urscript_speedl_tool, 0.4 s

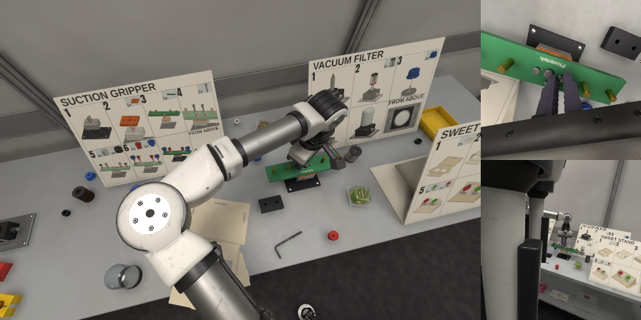R 155 555 296, -1 100 0, -71 -1 -71, 9. Base. Camera 655, -3 87 49, 100 4 0

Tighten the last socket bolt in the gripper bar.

speedl(in_tool([0.000, 0.001, 0.000, 0.01, 0.00, 2.25]), a=5)
rq_move(235)
set_base([0.000, 0.000, 0.000])
